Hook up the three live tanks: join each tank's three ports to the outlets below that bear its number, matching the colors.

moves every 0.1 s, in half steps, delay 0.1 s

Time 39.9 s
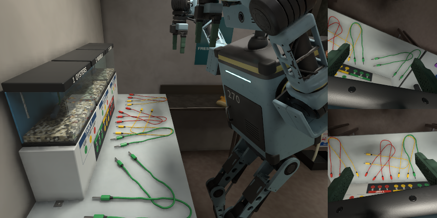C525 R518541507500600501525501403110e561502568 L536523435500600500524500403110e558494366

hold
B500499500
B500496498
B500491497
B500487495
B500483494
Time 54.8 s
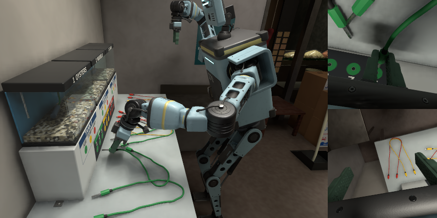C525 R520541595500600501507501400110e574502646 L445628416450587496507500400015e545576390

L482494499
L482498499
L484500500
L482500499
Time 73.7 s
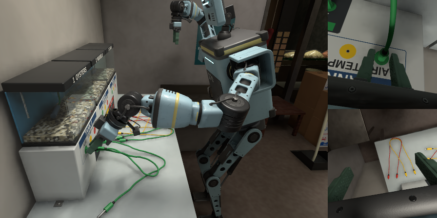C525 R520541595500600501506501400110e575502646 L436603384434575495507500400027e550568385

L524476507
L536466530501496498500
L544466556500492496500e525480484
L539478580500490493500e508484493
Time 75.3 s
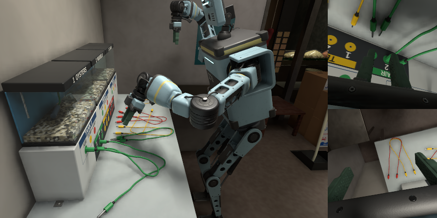C525 R520541595500600501507501400110e574502646 L454614447452585481536500407027e532575400

L491540516e487512518
L494522503
L497504501500500500500
hold
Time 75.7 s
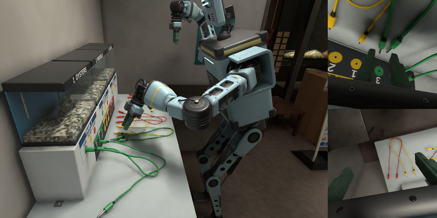C525 R520541595500600501507501400110e574502646 L452623453454586480539500408027e529579405

L500500500
L500504500500500500493
L511514504
L520526509500498500493
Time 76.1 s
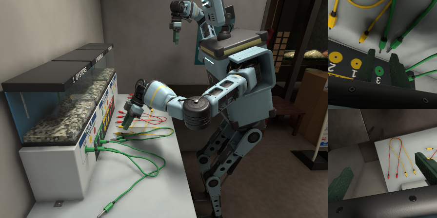C525 R520541595500600501506501400110e574502646 L452623453454586480539500408023e529579405

L515538506
L502546501
L491546495
L486536492500500500522
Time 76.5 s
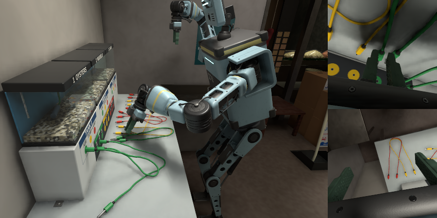C525 R520541595500600501507501400110e574502646 L455630454454586480540500408016e530583406

L490520494
hold
hold
L501504498501498498491
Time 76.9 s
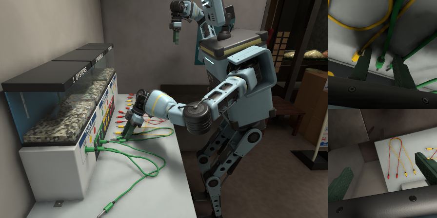C525 R520541595500600501506501400110e574502646 L453635453454586480540500408038e530585407

L493504496
L486504492500500500487
L482500492
L480498491
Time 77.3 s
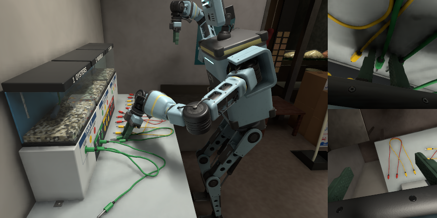C525 R520541595500600501507501400110e574502646 L451636452454586480541500409024e530585407

L480500491
L482500492500500500497
L487500495
L492500498
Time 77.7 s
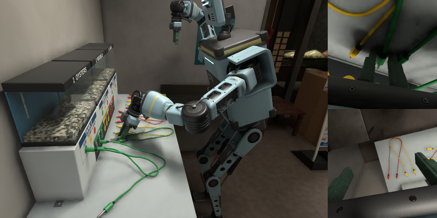C525 R520541595500600501507501400110e574502646 L447636450454587480540500409021e529585408

Le497492501
hold
hold
L501502498501500498479
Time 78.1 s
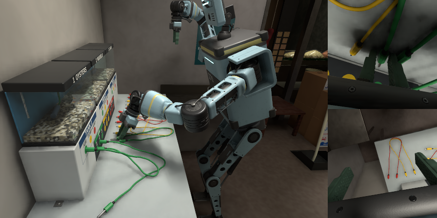C525 R520541595500600501507501400110e575502646 L446635450454586480540500409021e528584409

hold
hold
hold
hold
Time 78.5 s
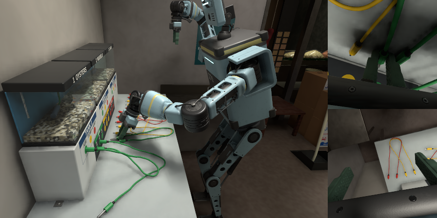C525 R520541595500600501507501400110e574502646 L446636450454587480540500409015e528584409

hold
L505486503
L513472505499502502500
L514458499499510502500
L510456487500520500500
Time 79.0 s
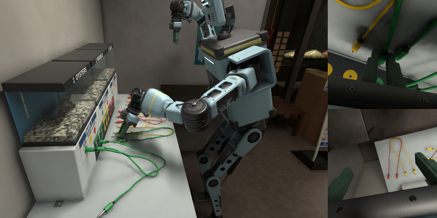C525 R520541595500600501507501400110e574502646 L448630450453586481537500407015e529582406

L499464474501528498500
L488480468501532498500
L484494468500530500500
L484500472500526500500
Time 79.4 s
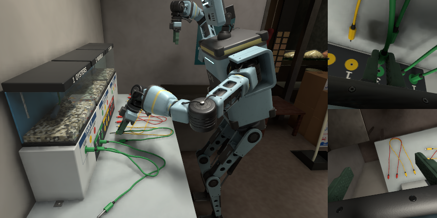C525 R520541595500600501507501400110e574502646 L447625445451587491519500402015e533578401

L483510481500518500500
L483518490500510500500
L491516495
L497506498
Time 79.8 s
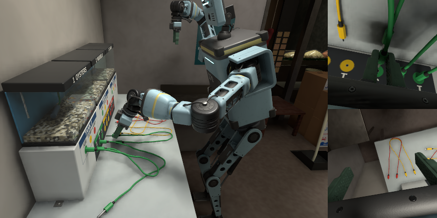C525 R520541595500600501507501400110e574502646 L443628441450587496507500400015e535578399

hold
hold
L492494502499500502500
L483490502500500504500
L479492500
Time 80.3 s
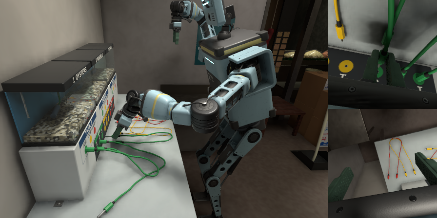C525 R520541595500600501507501400110e574502646 L442627441450586496507500400015e534578399

L480496498
L480498498
L480500498e488492509
L480500498
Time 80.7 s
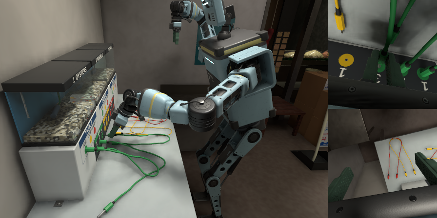C525 R520541595500600501507501400110e574502646 L438626441448586496507500400015e532578401

L478500499
L471500497
L469500498
L463500497
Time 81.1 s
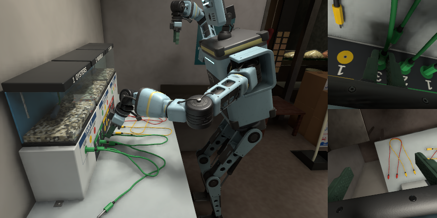C525 R521541595500600501507501400110e574502646 L435626441450586496507500400015e530577404

L456500496
L458500497
L470500496
L487500499
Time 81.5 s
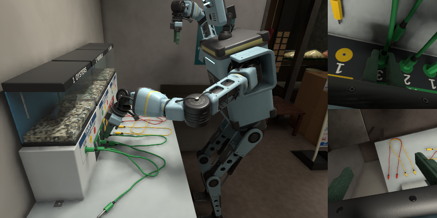C525 R521541595500600501507501400110e575502646 L433626441451587496507500400015e528577406

L502500501
L503498502
L503498502
hold
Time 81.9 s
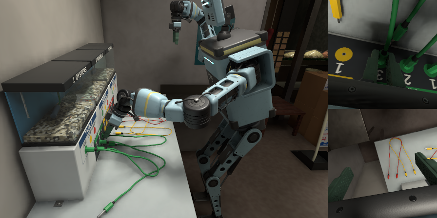C525 R520541594500600501506501400110e574502646 L432627440449586496507500400015e529577405

hold
L499498502500502500512
L499496502
L506486501
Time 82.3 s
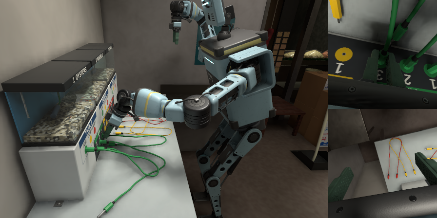C525 R520541595500600501506501400110e574502646 L432626441449586496507500400020e529577405

L515476502
L530466515
L547462531500502500500
L553472552501504498500
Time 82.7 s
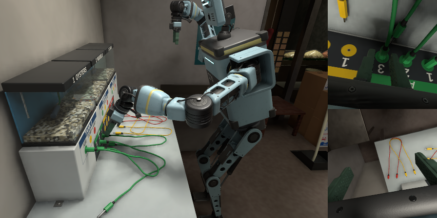C525 R520541595500600501507501400110e574502646 L436621442449586497507500400027e530576403

L556490567501506498500e502496497
L551506571499506497500
L541512565499506497500
L521522544
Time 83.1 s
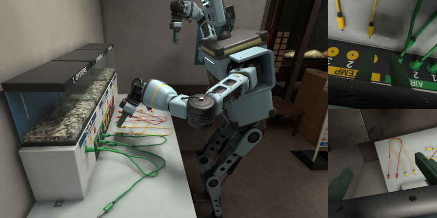C525 R520541595500600501507501400110e574502646 L448618455449586498503500400027e531575401

L502524520501502498500
L496516507
hold
hold
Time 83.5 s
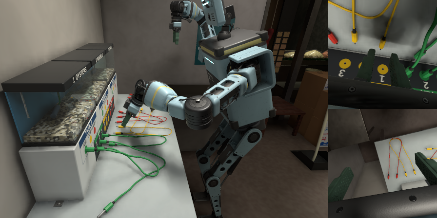C525 R520541595500600501507501400110e574502646 L450622461450587500501500400027e530578404

hold
L492512498
L485526498500498500497
L477542500
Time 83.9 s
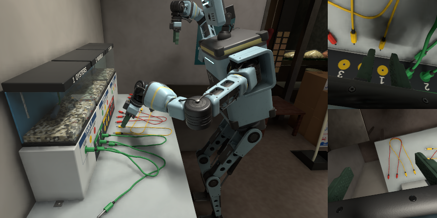C525 R520541595500600501507501400110e574502646 L449624461450587500501500400027e530578404

L472546500
L475542499
L481532501
L489520498
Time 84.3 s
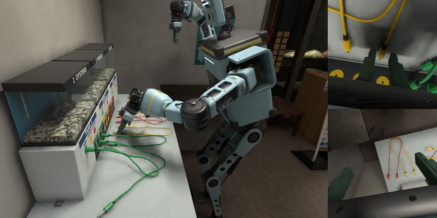C525 R520541595500600501507501400110e574502646 L444633461450587499502500400024e528582408

L496510500500500500497
hold
hold
L500500500500500500480
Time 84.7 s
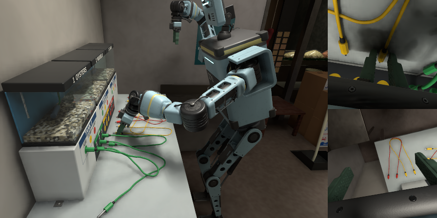C525 R520541595500600501507501400110e574502646 L442635461450587499502500400021e528584410

hold
hold
hold
L502498501e498492496
L509484501
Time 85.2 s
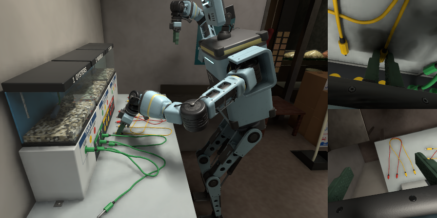C525 R520541595500600501507501400110e574502646 L442635461450587499502500400011e528584410

L513468498
L503454488500494500500
L487454479500490500500
L478478483
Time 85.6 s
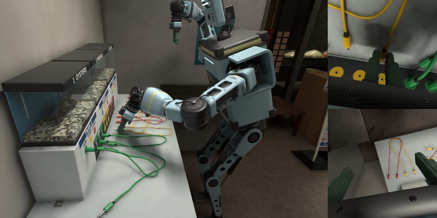C525 R521541595500600501507501400110e574502646 L444628459450587498504500400011e527579407

L475508490500496500500
L484514495
hold
hold
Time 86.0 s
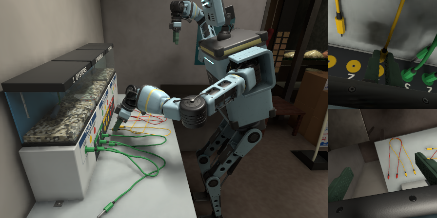C525 R520541595500600501506501400110e574502646 L440628457450587497507500400011e526580409

hold
L493496500
L484490500
L479488500
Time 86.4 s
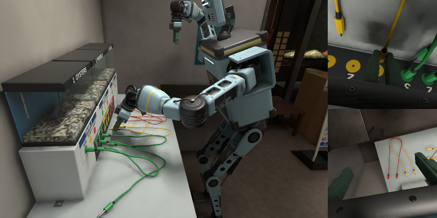C525 R520541595500600501507501400110e574502646 L439628457450587497507500400011e526580409

L480492498
L482496499
L485498498
L485498498
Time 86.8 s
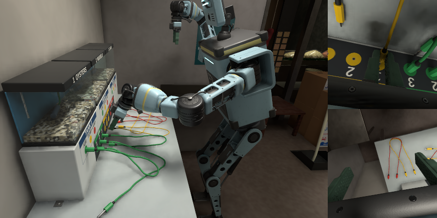C525 R520541595500600501507501400110e574502646 L435626457450587497507500400011e524579412

L482500499
L480500498
L479500497499500502500
L472500496
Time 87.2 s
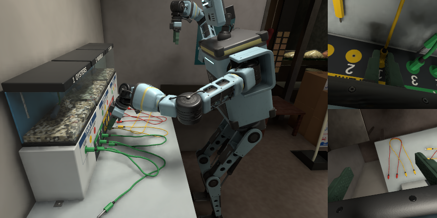C525 R521541595500600501507501400110e574502646 L433626457451587497507500400011e522578414

L470500496
hold
hold
L489500498e504494493
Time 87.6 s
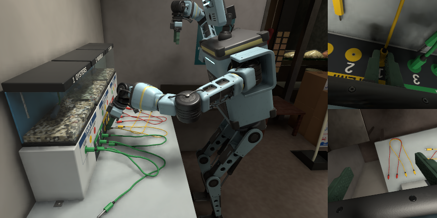C525 R522541595500600501507501400110e574502646 L431626457453588496507500400011e521578416

L501500498
L503500499
hold
L502500501
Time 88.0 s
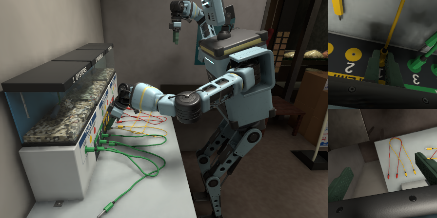C525 R520541595500600501506501400110e574502646 L431626457450587496507500400011e522577414

hold
L502500501500500500516
L500500500
L500498500
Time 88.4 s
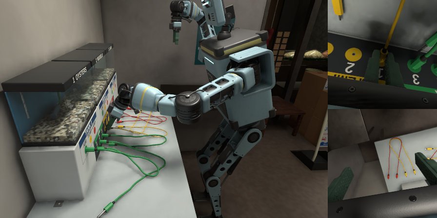C525 R520541595500600501506501400110e574502646 L431626457450586496507500400017e522578414

L504488500
L516476505
L532466516500502500500
L547462531500504500500
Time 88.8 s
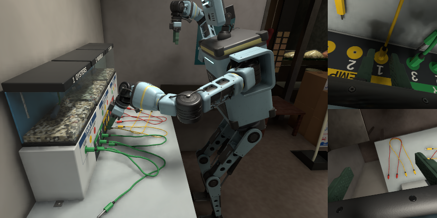C525 R520541595500600501507501400110e574502646 L433623457450586496507500400027e523577413

L556472551500504500500
L559490566501506498500
L554508570501506498500e494506510
L543516562500506500500
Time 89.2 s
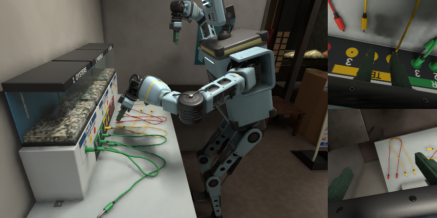C525 R520541595500600501507501400110e574502646 L445617468450586498503500400027e524576411

L523522544
L504524521
L496516507
hold
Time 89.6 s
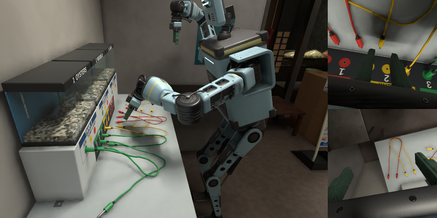C525 R520541595500600501507501400110e574502646 L450622477450586500501500400027e523579414

L500500500500502500500
hold
hold
L491512499500498500500
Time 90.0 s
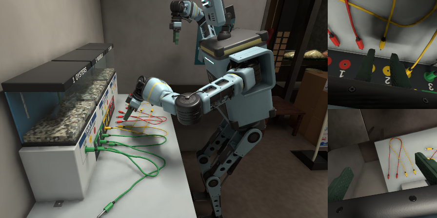C525 R520541595500600501507501400110e574502646 L450622477450586500500500400027e523579414

L484526500500498500497
L477542500498498499500
L473548498500496500500
L477544500
